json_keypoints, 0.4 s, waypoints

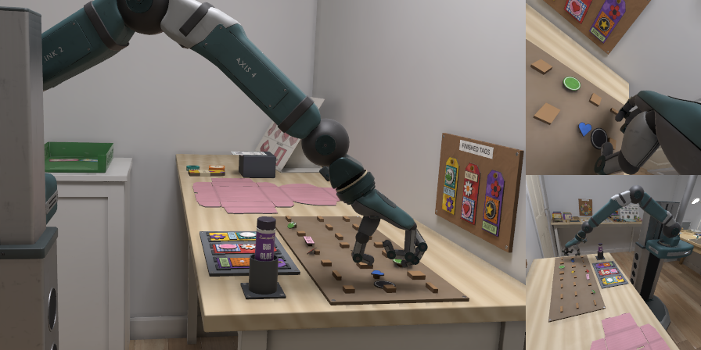R -104 -666 31, -1 0 -100, -25 -97 0, 27, tips 16 18 107, 16 76 108, 6 44 75. Base. Camera -996 -297 343, 97 -17 -17, -16 -99 4
{"arm": {"points": [-103.2, -666.2, 150.6, -98.2, -643.5, 30.6, -110.0, -689.2, 30.7], "thumb": [16.3, 17.8, 106.6], "index": [16.3, 76.3, 107.6], "middle": [6.3, 43.6, 74.8]}, "base": [0.0, 0.0, 0.000]}

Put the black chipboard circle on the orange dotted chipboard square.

{"arm": {"points": [-102.3, -666.8, 114.6, -97.3, -643.9, -5.4, -109.3, -690.1, -5.3], "thumb": [16.4, 17.7, 107.0], "index": [16.1, 76.9, 107.4], "middle": [6.3, 44.3, 74.3]}, "base": [-0.1, 0.0, 0.000]}
